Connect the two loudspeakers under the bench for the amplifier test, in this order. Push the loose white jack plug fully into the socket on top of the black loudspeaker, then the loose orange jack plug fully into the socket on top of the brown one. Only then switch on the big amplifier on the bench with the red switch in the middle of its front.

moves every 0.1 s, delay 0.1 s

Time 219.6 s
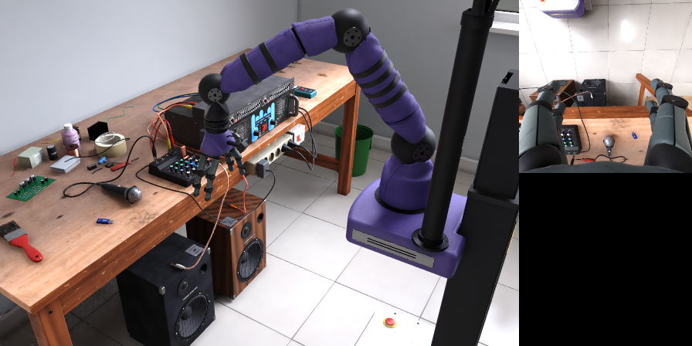C531 R468666522500600500445500417126t518426647i518574647m482574647r482426647e545572531

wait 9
R500500500500501500500
R501501501501506502500t500506500i500494500m500494500r500506500
R502502502502512504500t500512500i500489500m500489500r500511500
R503503503503519507500t500511500i500489500m500489500r500511500
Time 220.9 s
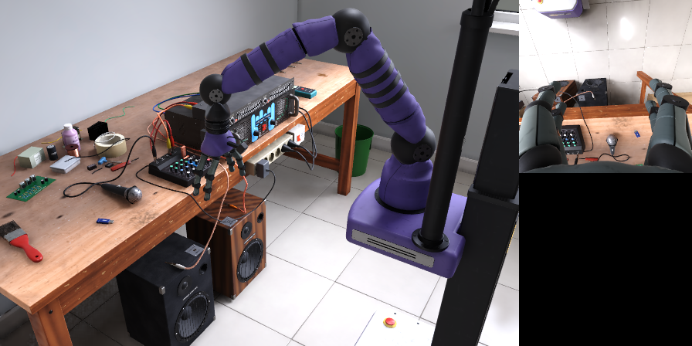C531 R468667522497600501437499422119t518432647i518568647m482568647r482432647e546571530

R503505505504525509500t500509499i500490499m500489499r500510499
R503506506503530512500t500506500i500489500m500489500r500511500
R502507507502533514500t500505500i500489500m500489500r500511500
R502507507501533515500t500506500i500488500m500488500r500512500
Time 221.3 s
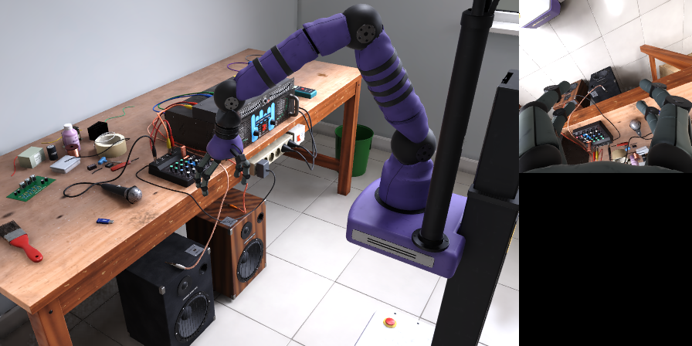C531 R469669525482598510411489456096t518442647i518554647m482554647r482446647e553568526

R501508507499533516500t500507500i500489498m500489498r500511498
R500507509497533517500t500508500i500489493m500489493r500511493
R499507510496532518500t500508500i500488488m500488487r500512488
R498508510494531518500t500508498i500487486m500488486r500513486
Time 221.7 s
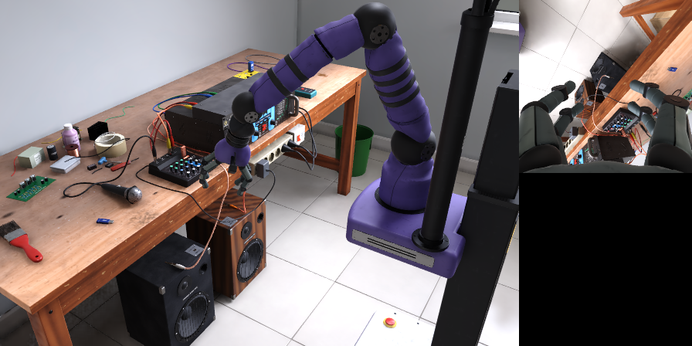C531 R468673530466592520407464504071t518452647i518539640m482538640r482461640e558567519

R497508510492531519500t500509494i500489490m500489490r500511490e507506470
R496508511491530520500t500509491i500489495m500489496r500511495e506509465
R495507511490529521500t500510488i500490499m500490499r500510499
R494507513489528522500t500511490i500495500m500495500r500505500
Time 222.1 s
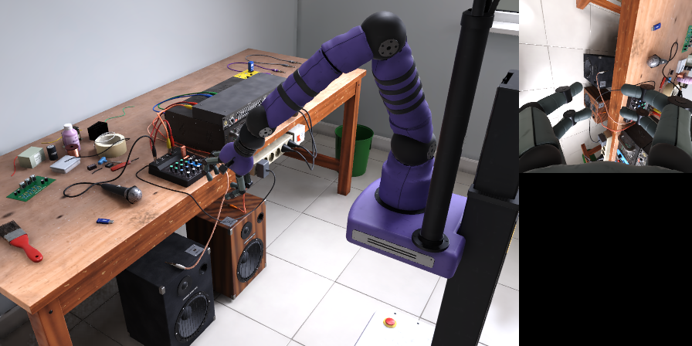C531 R466676535450582527433443548045t518464638i518525631m482525631r482475631e560571506

R494508513487527522500t500509493i500496500m500496500r500504500
R493508513485526523500t500508497
R492508515484525523500t500507499
R491509515483523523500t500504499i500497499m500497499r500503499
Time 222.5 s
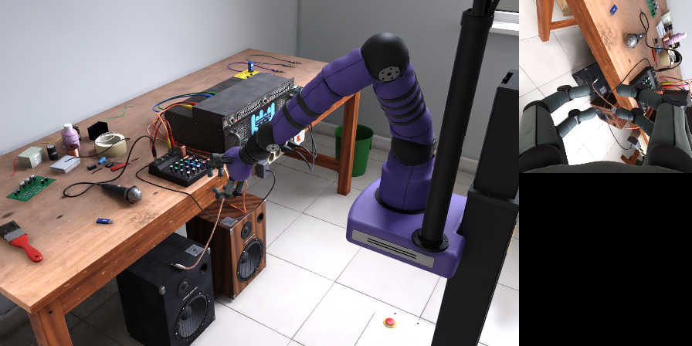C531 R462679540436569533479443579030t518475631i518521631m482521631r482479631e557578494

R490509516482522524500t500507497i500490495m500490495r500510495
R489508517481520525500t500500499i500499500m500499500r500501500
R488508516481518525500t500501501i500503501m500503501r500497501e475514505
R488508516481516523500e474513508
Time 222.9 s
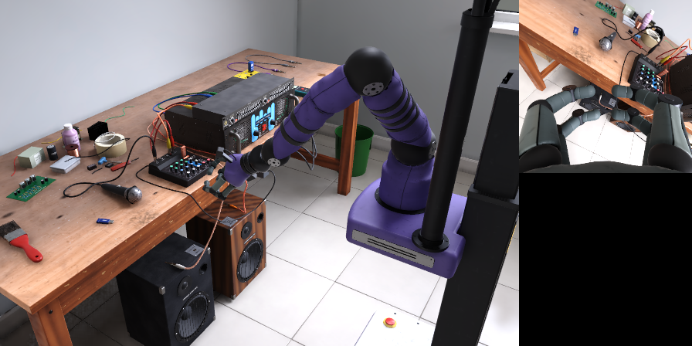C531 R457682548424553538524469592023t518478630i518518630m482518630r482482630e547585493

R489507514482513520500i500503501r500497501e475511512
R491505511485509516500e480509512
R493503508490506512500
R497501504495503506500
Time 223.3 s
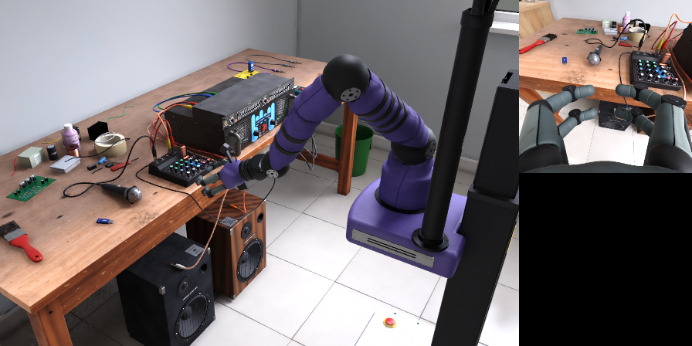C531 R453684553418541540543498590026t518479631i518521630m482521630r482479630e539589498

hold
hold
R500500500500500500500
R500500500
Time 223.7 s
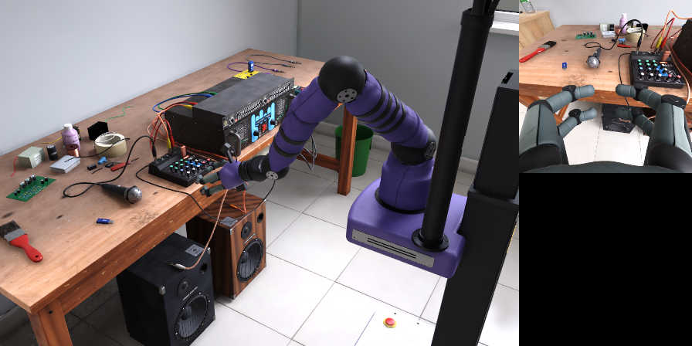C531 R453685554418541540543500590026t518479631i518521630m482521630r482479630e538589498

R500501500
R500504499e500505500
R500508500e500509500
R500511500e500512500
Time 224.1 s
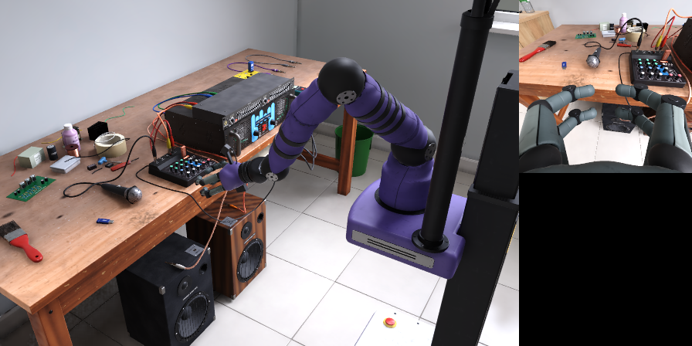C531 R453687553418541540543500590026t518479631i518521630m482521630r482479630e538591498

R500513500e500514501
R500517500e500517501
R500520500e500520500
R500522500e499522499
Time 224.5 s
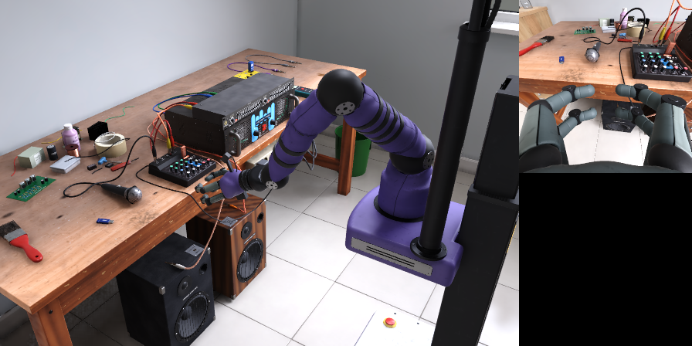C531 R453694554418541540543500590026t518479631i518521630m482521630r482479630e538599498

R500524500e497524499
R500523500e497523500
R500520500e499520500
R501518500e500519500
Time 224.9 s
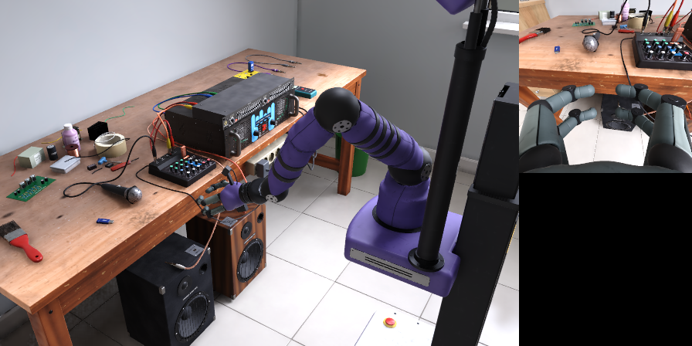C531 R452704554418541540543500590026t518479631i518521630m482521630r482479630e537609498

R501518500e501518500
R500518500e501519501
R500519500e500520501
R500520500e499521500
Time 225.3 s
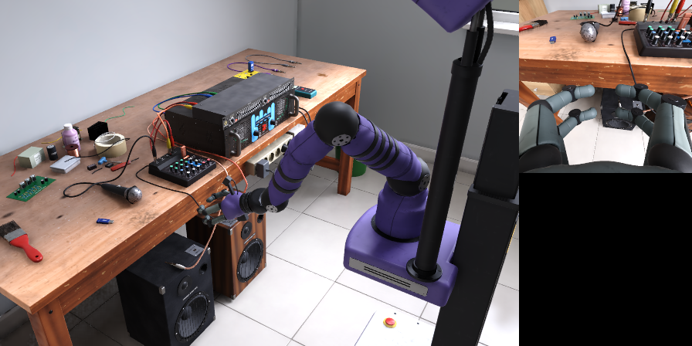C531 R453713554418541540543500590026t518479631i518521630m482521630r482479630e537617498

R500520500e499520500
R500518500e500519500
R500518500e500519500
R501518500e500519500
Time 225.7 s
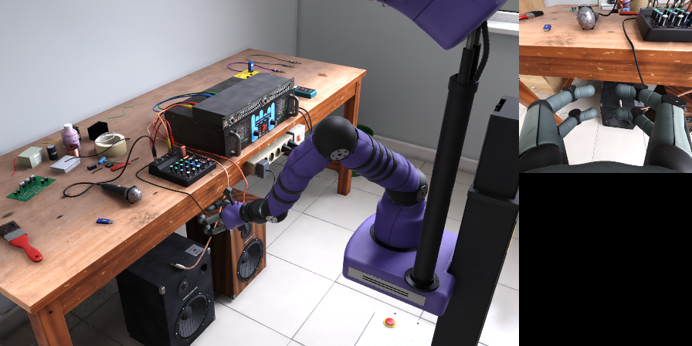C531 R453721554418541540543500590026t518479631i518521631m482521630r482479630e537626498

R500519500e500519501
R500519500e501519501
R500520500e500521500
R501520500e500521500
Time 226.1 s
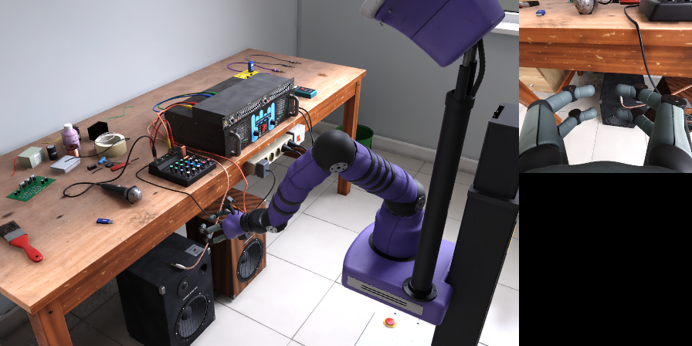C531 R453730554418541540543500590026t518479631i518521631m482521630r482479630e537634498

R500520500e500520500
R500519500e500520500
R500519500e500519500
R500519500e500519500
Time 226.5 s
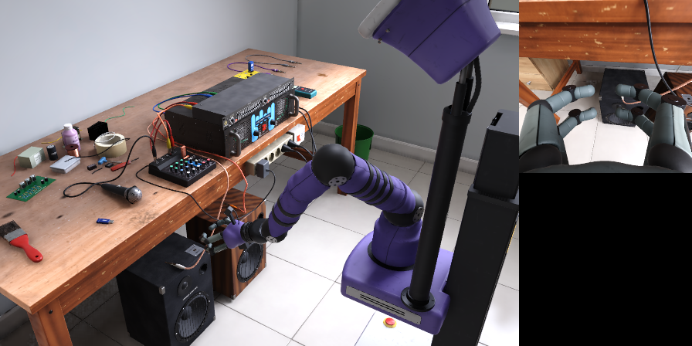C531 R453739554418541540543500590026t518479631i518521630m482521630r482479630e537643498

R500519500e500519500
R500519500e500519500
R500519500e500519500
R500518500e501519500
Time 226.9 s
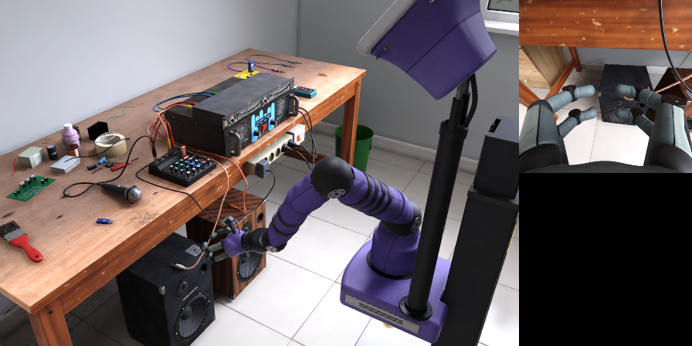C531 R453748554418541540543500590026t518479631i518521631m482521630r482479630e537652498

R500519500e500520500
R501519500e500520500
R500520500e499520500
R500519500e500519501
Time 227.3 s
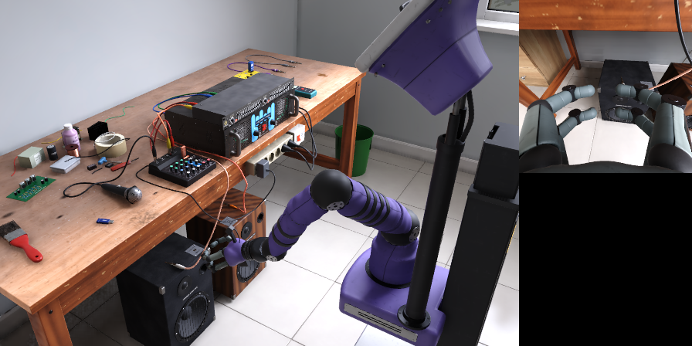C531 R453756554418541540543500590026t518479631i518521631m482521630r482479630e537660498

R500519500e501519501
R501520500e500521500
R500520500e500521500
R500520500e500521500
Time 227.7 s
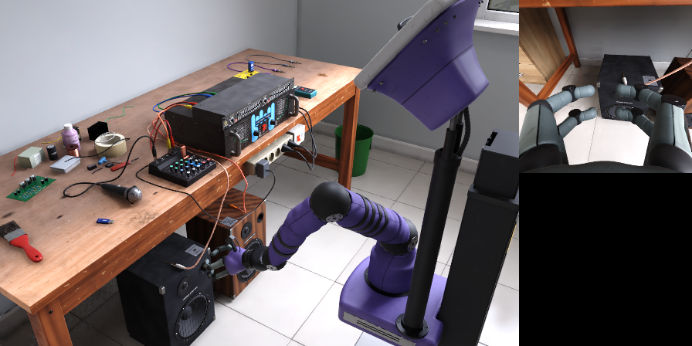C531 R453765554418541540543500590026t518479631i518521631m482521630r482479630e537669498

R500519500e500520500
R500519500e500520500
R500519500e500520500
R500519500e500520500
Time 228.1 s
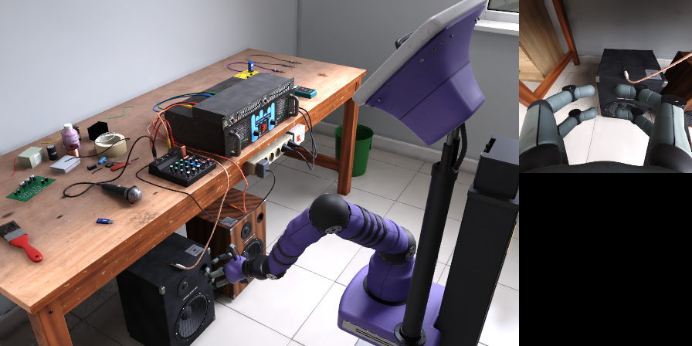C531 R453774554418541540543500590026t518479631i518521631m482521630r482479630e537678498

R500519500e500520500
R500518500e501519501
R500516500e503517501
R500512500e503514501
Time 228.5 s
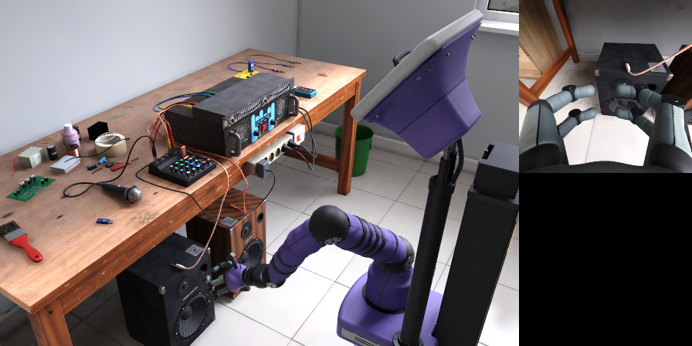C531 R453782554418541540543500590026t518479631i518521630m482521630r482479630e538686498

R500509500e502510500
R500505500e500506500
hold
hold
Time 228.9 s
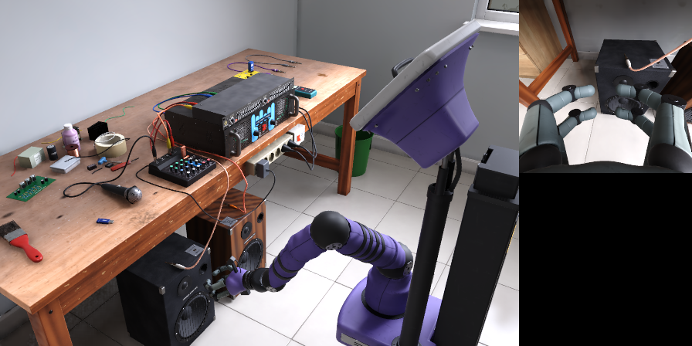C531 R453784554418541540543500590026t518479631i518521630m482521630r482479630e538689498

R485504512499500498500
R469506524497500495500
R463507529497500493500
R464507528497500493500
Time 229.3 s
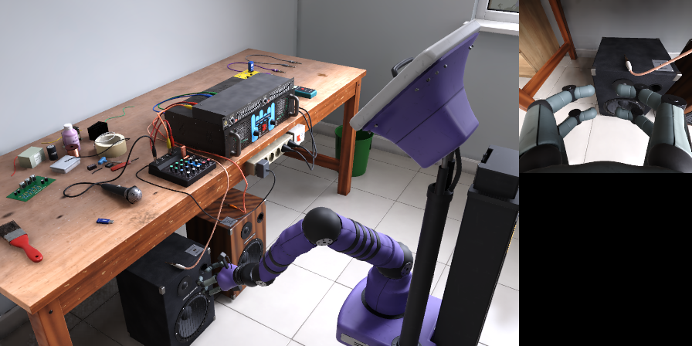C531 R442787562421547539544500590026t518479631i518521631m482521630r482479631e531691507

R465507528497500494500e480510529
R465506529497500494500
R466507530496500494500
R468507532496500494500
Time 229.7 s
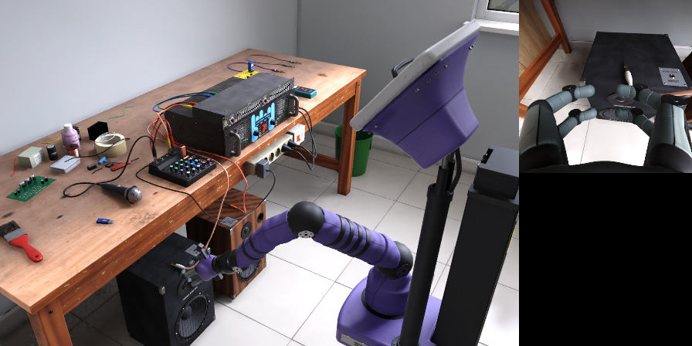C531 R426790575426556536544500590026t518479631i518521631m482521630r482479631e523695522

R472508534497498494500
R479507534497497494500
R487505530498497496500
R493504522498498497500
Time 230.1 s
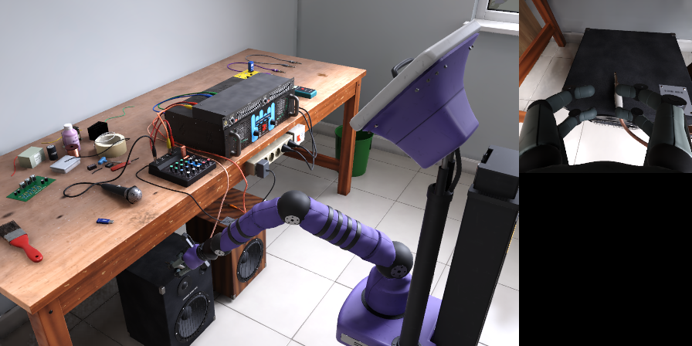C531 R417793589430564532542500591026t518479631i518521631m482521630r482479631e518699542

R497503513499498498500
R498501507
hold
R500499501
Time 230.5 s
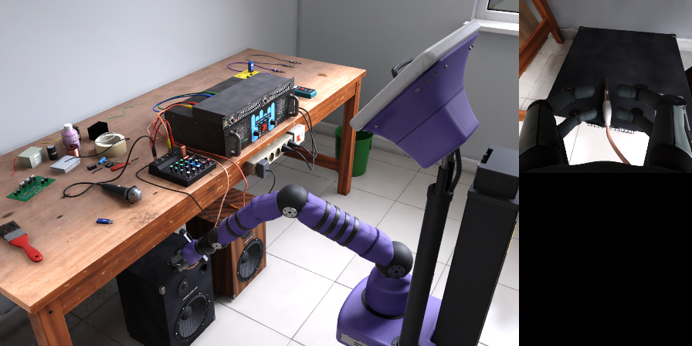C531 R416795593431565530540500592026t518479631i518521631m482521630r482479631e518700548

hold
hold
R499506501498500496500
R497512502496499492500
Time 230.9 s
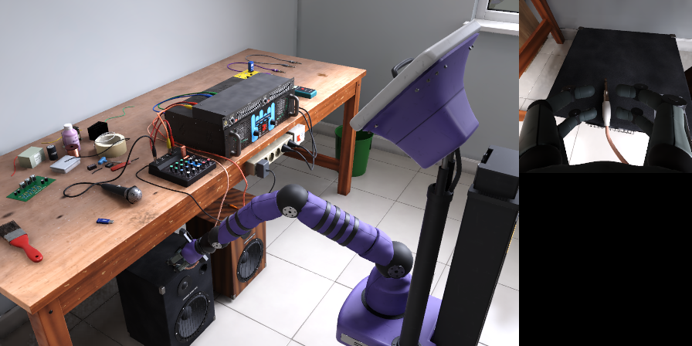C531 R416795593432567529540500592026t518479631i518521631m482521630r482479631e518701550

R498512502497499494500
R500509501499500498500
R500505500
hold
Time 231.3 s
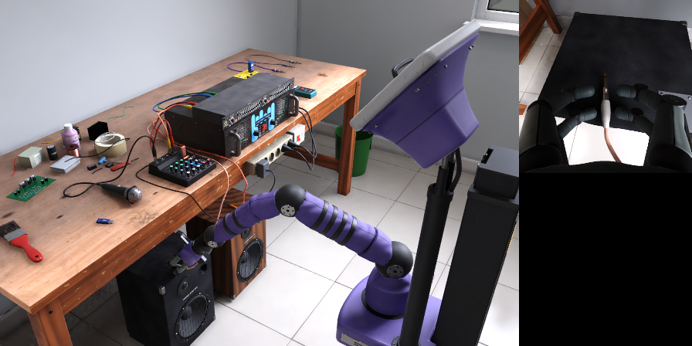C531 R415799594436571527539500592026t518479631i518521631m482521630r482479630e517703553

hold
Rt500504500i500497500m500498501r500502501
Rt500506500i500495500m500496501r500504501
hold
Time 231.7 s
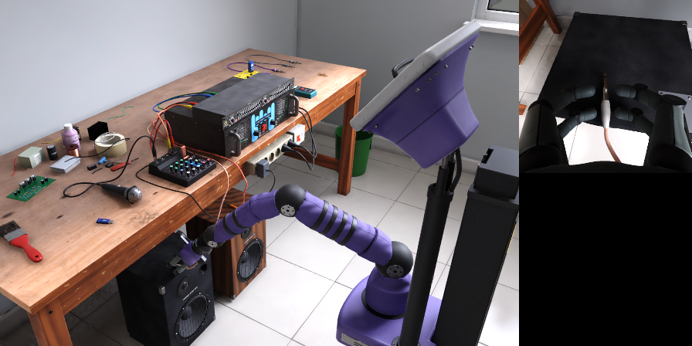C531 R415799594436572527539500592020t518482631i518519631m482520630r482480630e517703553

Rt500504500i500495500m500495500r500505500
Ri500495500m500495500r500505500
Rt500502500i500495500m500495500r500505500
Rt500503500i500495500m500495500r500505500
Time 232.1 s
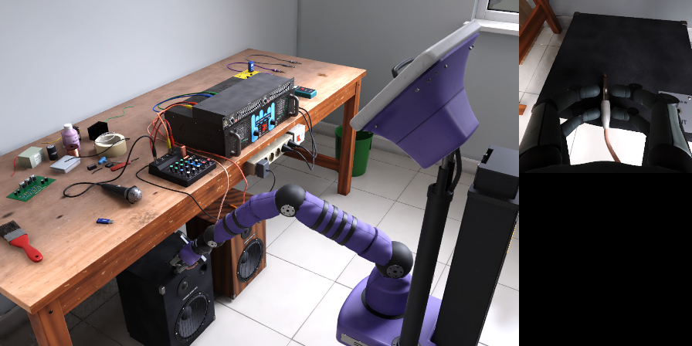C531 R415799594436572527539500592011t518486631i518513631m482514630r482485630e517703553

Rt500503500i500495500m500496501r500505501
Rt500504500i500495500m500501500r500499500
Rt500504500i500495500m500501500r500499500
Rt500504500i500495500
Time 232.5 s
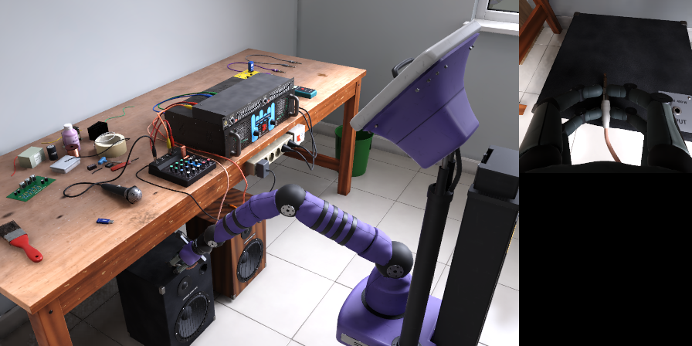C531 R415799594436572527539500592001t518490631i518507631m482513630r482486630e517703553

Rt500504500
Rt500504500
Rt500501498i500497498m500497499r500503499
hold
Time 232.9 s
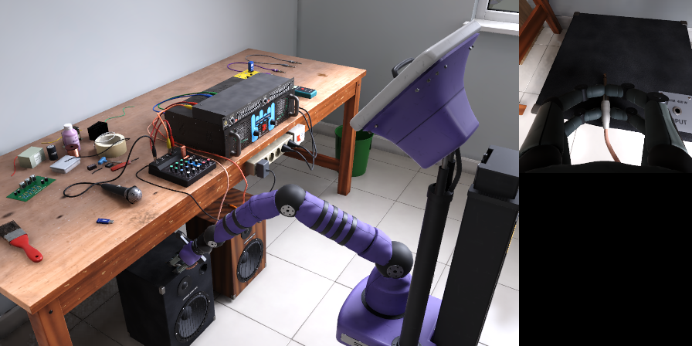C531 R415799594436572527539500592000t518493632i518506632m482513630r482486630e517703553

Rt500502498i500495497m500496499r500504499
hold
hold
R501498500501500501500
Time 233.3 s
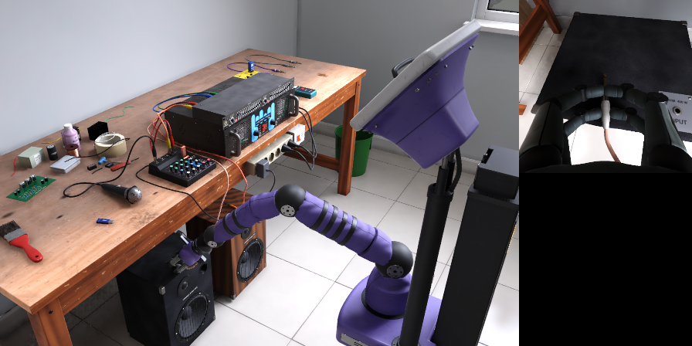C531 R415799594436572527539500592000t518493631i518505631m482513630r482487630e517703553

R501494500502500503500
R501489501502501506500
R503485503504500507500t500501498i500497498
R504484505510496505500
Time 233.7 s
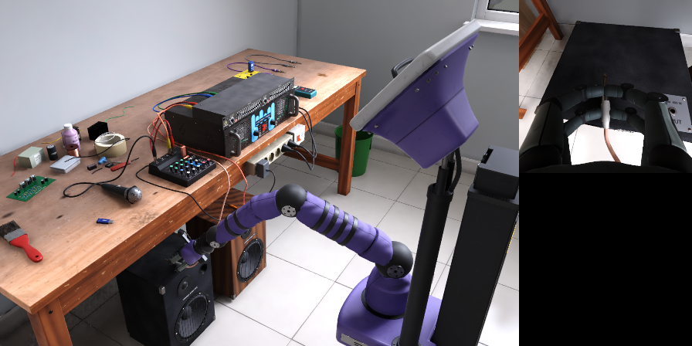C531 R416795594431566530540500592000t518492631i518505631m482513630r482487630e518700550

R504484506516492502500
R505485507525486497500
R506487508533481492500e495505464
R506491508537479486500e494509464
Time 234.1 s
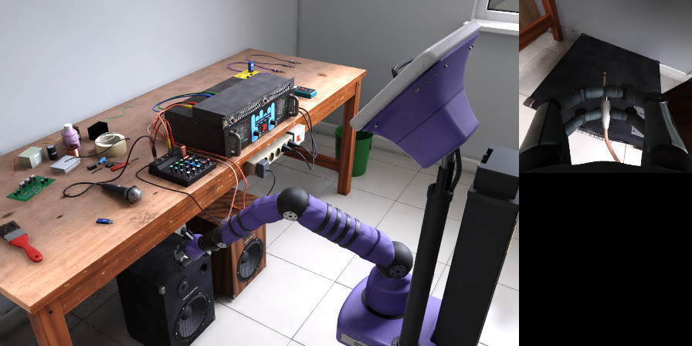C531 R418788598426556537519465592000t518492630i518505630m482513630r482487630e517700539

R506493509538478482500e495511470
R508495512538478480500e496511476
R509496513537478479500e496512479
R510497514536479478500i500498499
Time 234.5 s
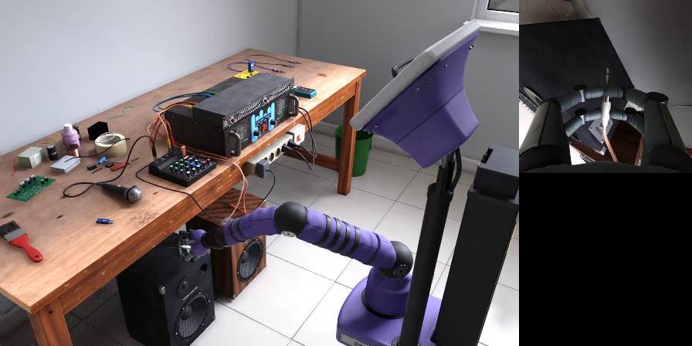C531 R421786603429554544475421556000t518492630i518505630m482512630r482487630e515704528

R510499514536479477500
R510500514536478476500
R510500514535477475500
R510500513534477474500e494522483
